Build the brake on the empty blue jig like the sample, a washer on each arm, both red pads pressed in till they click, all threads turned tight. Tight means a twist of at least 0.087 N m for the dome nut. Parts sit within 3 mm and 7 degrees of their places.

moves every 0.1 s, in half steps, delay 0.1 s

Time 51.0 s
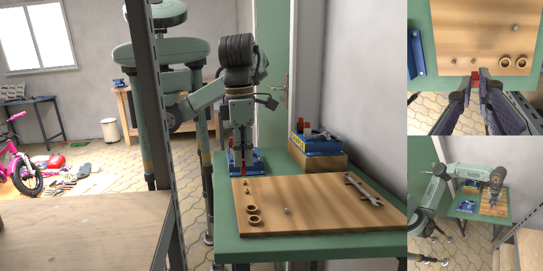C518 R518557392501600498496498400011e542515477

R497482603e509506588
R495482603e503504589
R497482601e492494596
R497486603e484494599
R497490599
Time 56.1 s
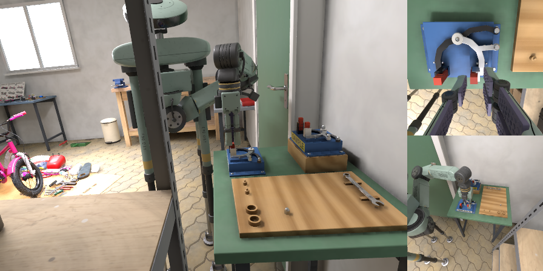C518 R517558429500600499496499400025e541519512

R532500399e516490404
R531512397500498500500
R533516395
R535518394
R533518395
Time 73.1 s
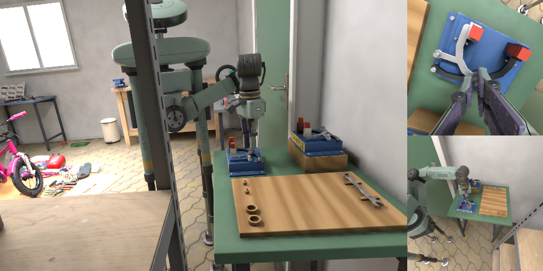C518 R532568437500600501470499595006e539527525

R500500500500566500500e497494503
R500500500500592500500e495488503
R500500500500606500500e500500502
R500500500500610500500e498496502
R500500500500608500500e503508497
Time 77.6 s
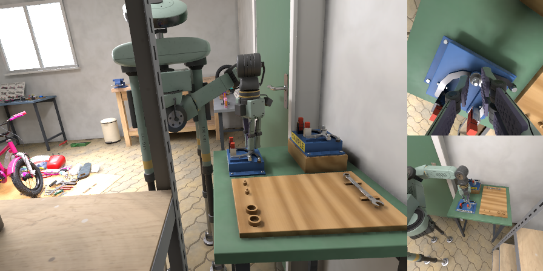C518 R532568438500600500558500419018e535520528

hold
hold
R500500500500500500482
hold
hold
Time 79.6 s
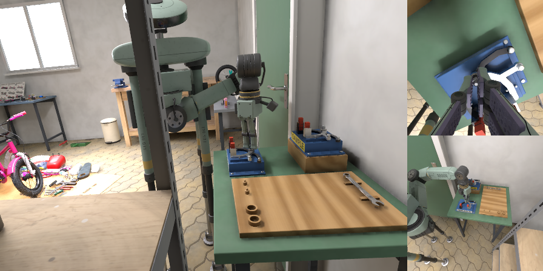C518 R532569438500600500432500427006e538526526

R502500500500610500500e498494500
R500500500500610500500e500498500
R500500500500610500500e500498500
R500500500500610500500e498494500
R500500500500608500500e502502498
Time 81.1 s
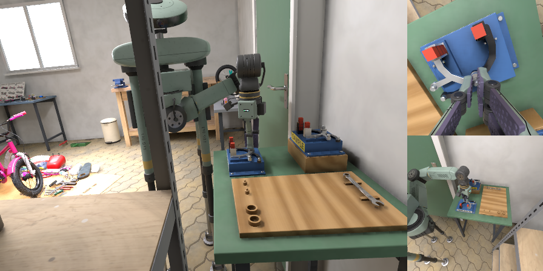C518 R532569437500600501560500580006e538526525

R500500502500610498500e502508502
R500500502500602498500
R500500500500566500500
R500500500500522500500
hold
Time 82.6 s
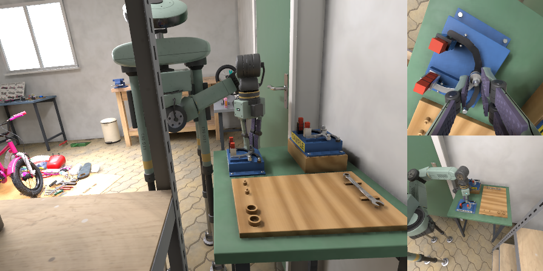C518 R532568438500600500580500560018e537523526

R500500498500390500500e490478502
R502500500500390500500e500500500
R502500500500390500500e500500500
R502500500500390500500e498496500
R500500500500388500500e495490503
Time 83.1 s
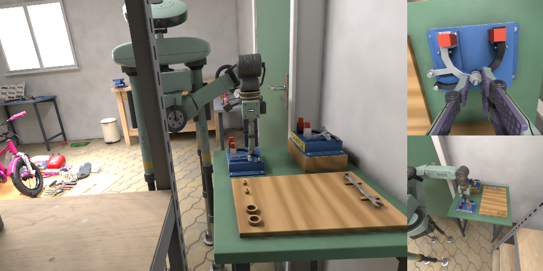C518 R532569437500600501491499600018e535520526

R500500502500390500500e499500504
R500500502500392500500e500502502
R500500500500390500500e500502502
R500500500500390500500e500502502
R500500502500392500500e497498505
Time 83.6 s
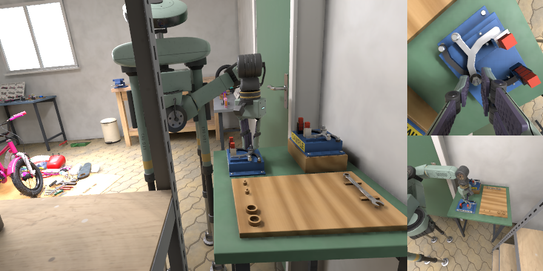C518 R532569438500600500411500545018e535519527

R500500502500392500500e501504504
R500500502500390500500e498500502
R500500500500390500500e500502502
R500500500500390500500e500502502
R498500500500390500500e502506502
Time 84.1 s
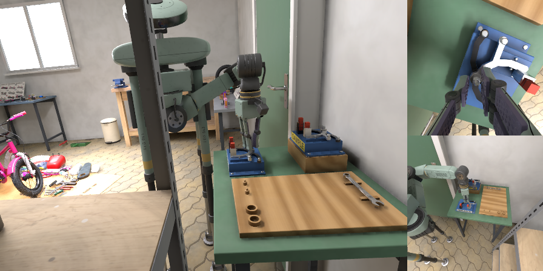C518 R532569438500600500414500449018e535520527

R498500500500392500500e502506502
R498500500500388500500e502506502
R500500500500388500500e498498502
R500500500500392500500e500500500
R498500500500390500500e498496500
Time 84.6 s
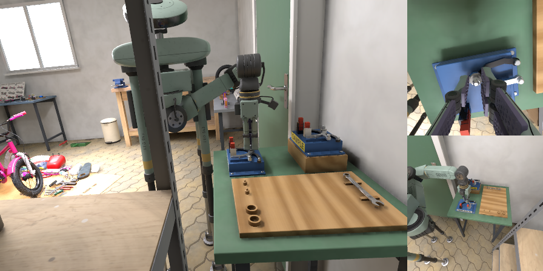C518 R532569438500600500497500400018e535520528

R498500500500392500500e500500500
R500500500500396500500e500500500
R500500498500434500500
R500500498500474500500
hold
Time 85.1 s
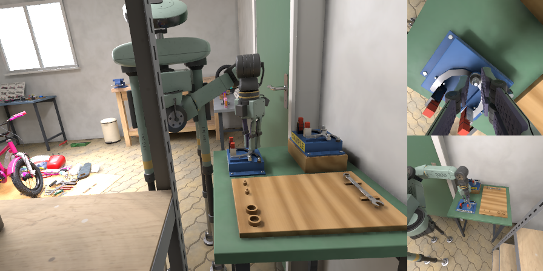C518 R532569438501600500562500421018e535519527

hold
R500500500500502500482
hold
hold
hold
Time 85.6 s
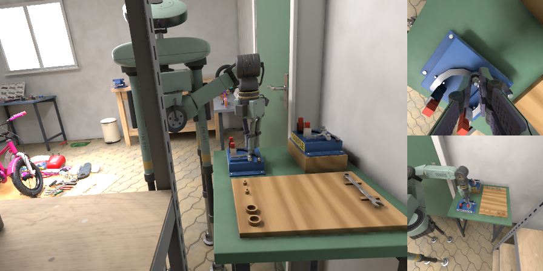C518 R532569438501600500561500421008e535519528

hold
hold
hold
hold
R500500500500506500500
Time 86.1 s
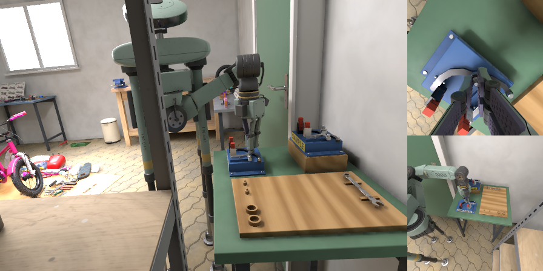C518 R532569438500600500561500421006e535519527

R500500500500544500500e515530495
R502500500498586500500
R502500500498606500500e516536497
R502500500500610500500e508518498
R502500500500610500500e500500500
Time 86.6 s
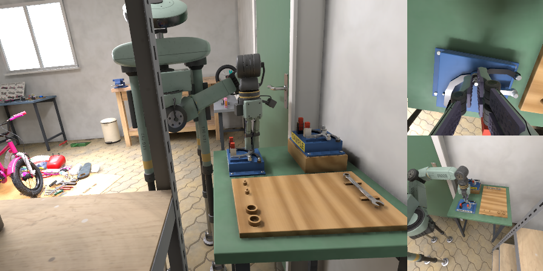C518 R532569438500600500485500401006e538527526

R502500500500612500500e500502502
R502500500500610500500e498496502
R502500500500608500500e497492503
R502500500500610500500e500500500
R502500500500610500500e498496502
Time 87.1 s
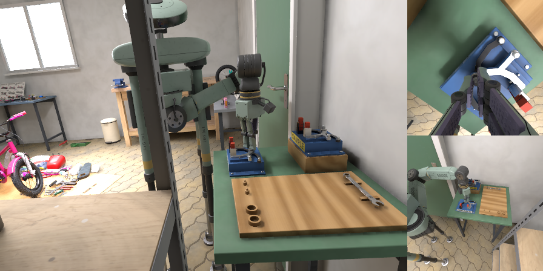C518 R532569438500600500413500451006e538526526

R500500500500610500500e503506497
R500500500500608500500e502504500
R500500500500612500500e502504500
R500500500500610500500e500498500
R500500500500610500500e498494500
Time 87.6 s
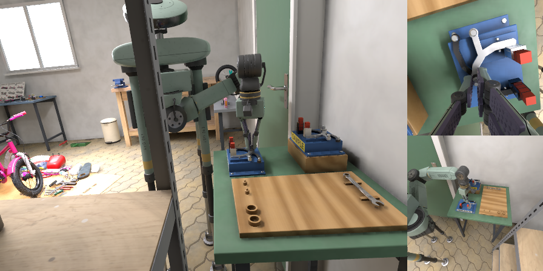C518 R532569438500600501418500557006e538526525

R500500500500608500500e500500500
R500500500500608500500e498496502
R500500500500610500500e504508499
R500500500500610500500e502502498
R500500500500608500500e500502502
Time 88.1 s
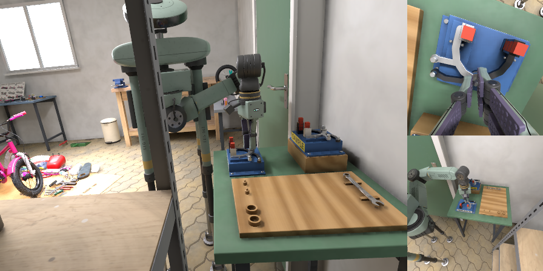C518 R532569437500600501494499600006e538527525

R500500500500610500500e498496502
R500500500500610500500e497494503
R500500500500608500500e500502502
R500500500500608500500e502506502
R500500502500610500500e503508497
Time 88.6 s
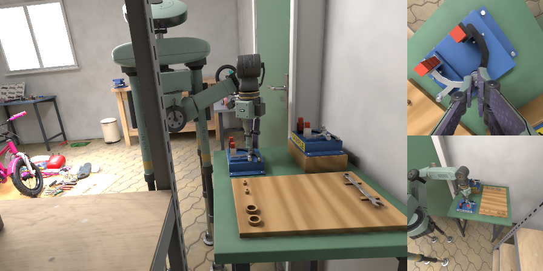C518 R532569438500600500581500559006e538527525

R500500502500602500500
R500500500500564500500
hold
R500500500500504500500
hold
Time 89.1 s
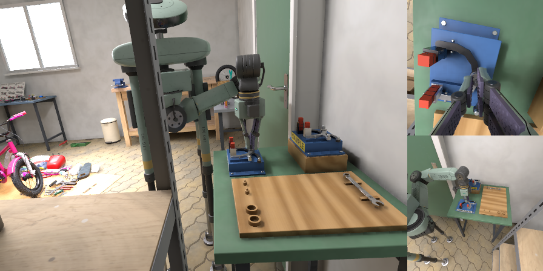C518 R532569438500600500599500513006e540531524

hold
R500500500500500500512
hold
hold
hold
R500500500500492500500e495490507
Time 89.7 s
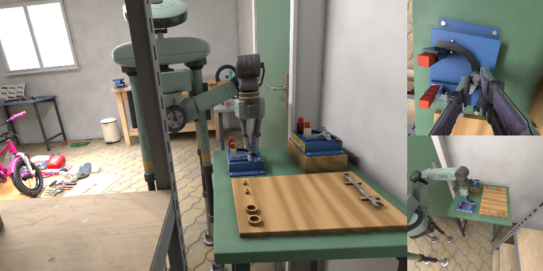C518 R532569438500600500599500513018e540531524

R500500500500458500500e489474506
R500498500500420500500
R502498498500400500500e478450511
R502500500500396500500
R502500500500396500500e489478504
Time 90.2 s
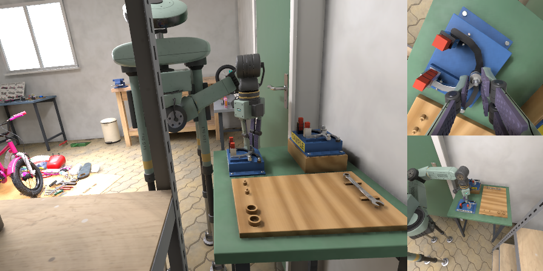C518 R532569438500600501568499573018e535520526

R502500500498398500500e497496503
R502500500500398500500e502504502
R500500500500396500500e504506499
R500500500500396500500e500500500
R500500500500398500500e498498502
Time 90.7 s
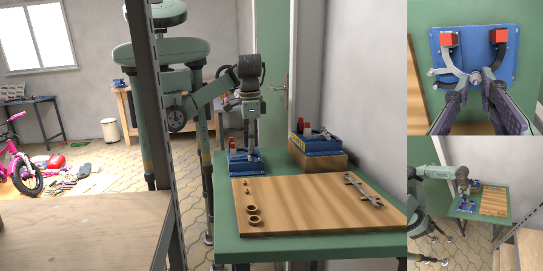C518 R532569437500600500491500600018e535520527

R502500502500396500500e497496503
R502500502500396500500e502506502
R500500502500396500500e500502502
R500500500500394500500e500504502
R500500500500396500500e497494503
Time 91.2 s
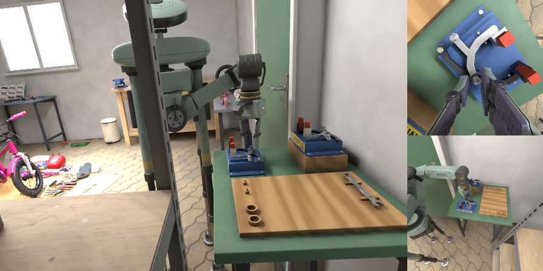C518 R532569438500600500413500550018e535520527

R500500500500396500500e498498502
R498500502500396500500e500504502
R498500502500396500500e498502502
R500500500500394500500e502506502
R500500500500394500500e497492503
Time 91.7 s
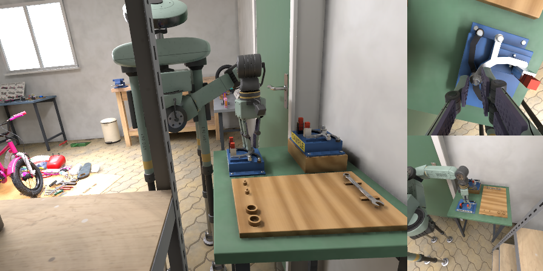C518 R532569438500600500409500459018e535520527

R500500500500396500500e500500502
R498500502500404500500
R498500500498440500500e493490504
R500500500500476500500
hold
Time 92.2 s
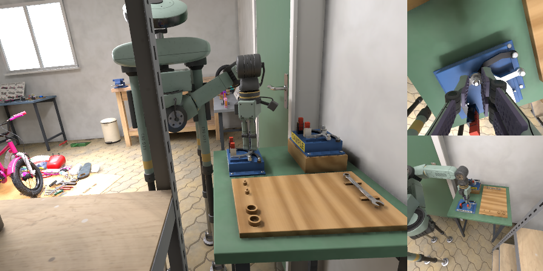C518 R532569438500600500462500408018e534518528

hold
R500500500500500500482
hold
hold
hold
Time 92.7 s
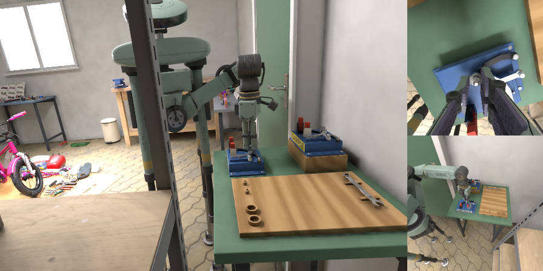C518 R532569438500600500462500407010e534518528

hold
hold
hold
hold
R500498500500508500500
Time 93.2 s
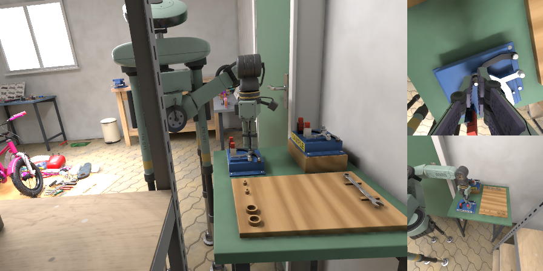C518 R532569438500600500462500407007e534518528

R500498500500542500500
R502498500500580500500
R502498500500598500500
R502498500500602500500e511524496
R502498500500602500500e505512497
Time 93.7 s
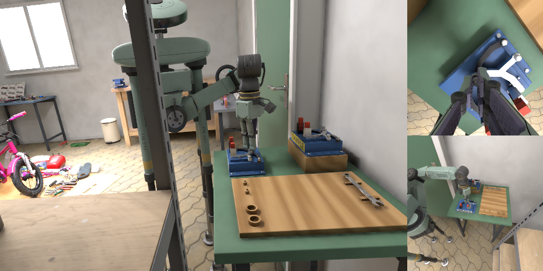C518 R532569438500600500418500443006e538526526

R500498500500604500500e500500502
R500498500500604500500e500498500
R500498500500602500500e498492500
R500498500500602500500e502502498
R500498500500602500500e500500500
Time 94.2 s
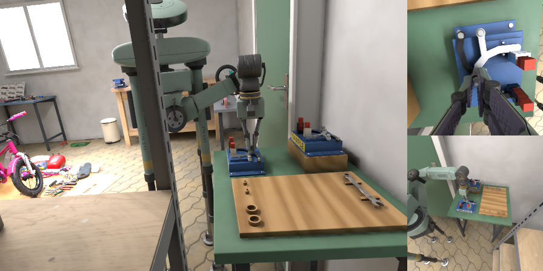C518 R532569438500600500406500534006e538526526

R500498500500604500500e502504498
R500498500500602500500e500500502
R500498500500602500500e498492500
R500498500500602500500e500498500
R500498500500602500500e500498500
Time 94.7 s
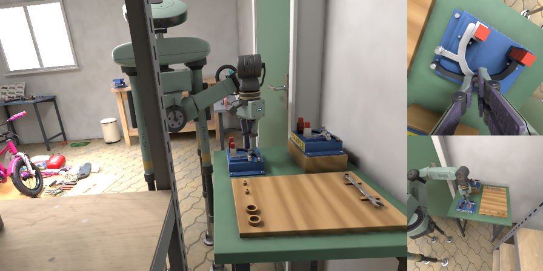C518 R532569437500600500473500596006e538526525

R500498500500600500500e502504500
R500498500500602500500e500500500
R500498500500604500500e500502502
R500498500500604500500e497492503
R500498500500598500500e500502502
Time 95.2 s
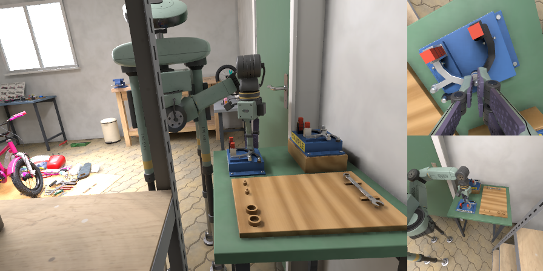C518 R532569437500600500562500578006e538526525

R500498500500574498500
R500500500500492500500
hold
hold
hold
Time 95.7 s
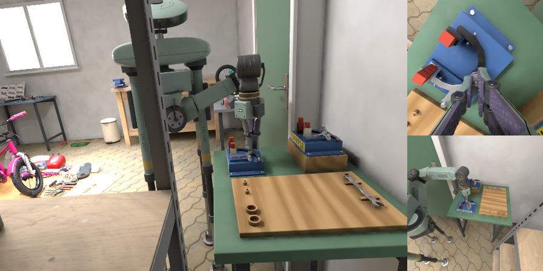C518 R532569438500600500579500562006e538526526

hold
R500500500500516500500
R500500500500530500500
R500500500500524500500
hold
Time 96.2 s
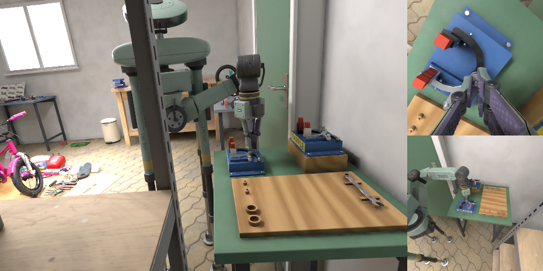C518 R532569438500600500586500551006e539528525

hold
R500500500500502500529
hold
hold
hold
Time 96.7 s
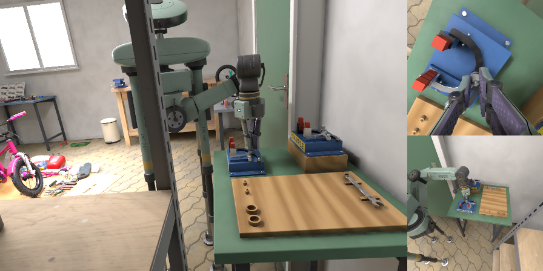C518 R532569438500600500587500550023e539528525

hold
hold
R500498500
R500484500
R500468500
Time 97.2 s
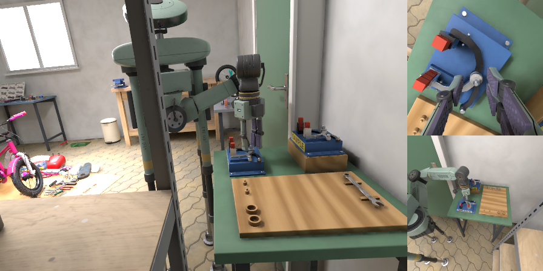C518 R532568438500600500587500550035e539528525

R500448500
R500434500
R500424500e490460490
R500422500e489458488
R500436500e491466488
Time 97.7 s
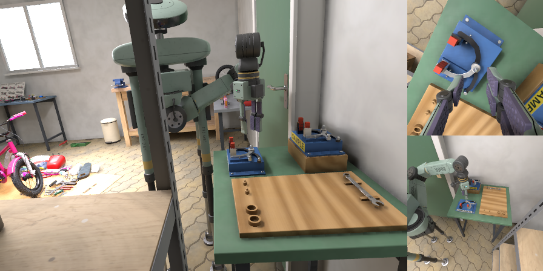C518 R532550438500600500587500550035e537519522

R500456500e494478491
R500478500
hold
hold
hold
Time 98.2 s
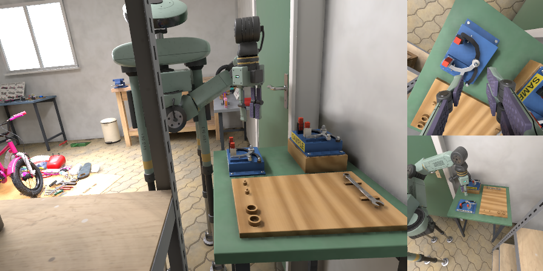C518 R532544438500600500587500550035e536516521

hold
hold
hold
hold
hold
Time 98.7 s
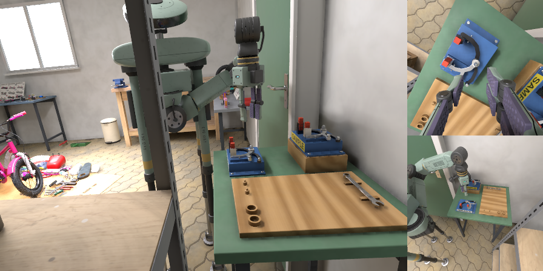C518 R532544438500600500587500550035e536516521

hold
hold
hold
hold
hold
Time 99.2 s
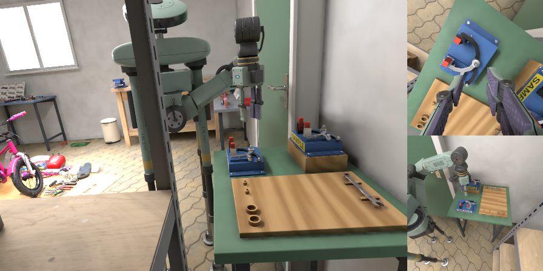C518 R532544438500600500587500550035e536516521

done
